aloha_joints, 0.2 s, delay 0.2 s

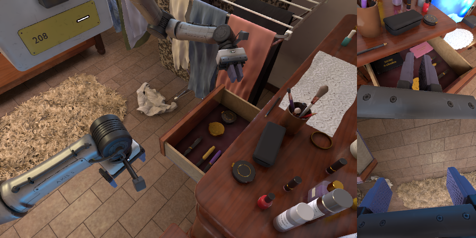R joints 48 33 -73 118 56 -99 77, 391 -102 198, 0 0 -100, 0 -100 0, 94. L joints -15 31 19 114 89 -50 126, 438 370 254, 76 -59 -27, -61 -79 0, 13. Torso joints 374. Base. Camera 670 -190 782, -39 44 -81, 74 68 1
[-0.265, 0.545, 0.339, 1.994, 1.556, -0.881, 2.204, 0.14, 0.846, 0.575, -1.272, 2.062, 0.982, -1.723, 1.347, 1.00, 0.374, 0.000, 0.000, 0.000]

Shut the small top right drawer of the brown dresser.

[-0.512, 0.339, 0.319, 2.094, 1.462, -0.774, 2.048, 0.14, 0.845, 0.576, -1.273, 2.062, 0.980, -1.722, 1.347, 1.00, 0.374, 0.000, 0.000, 0.000]
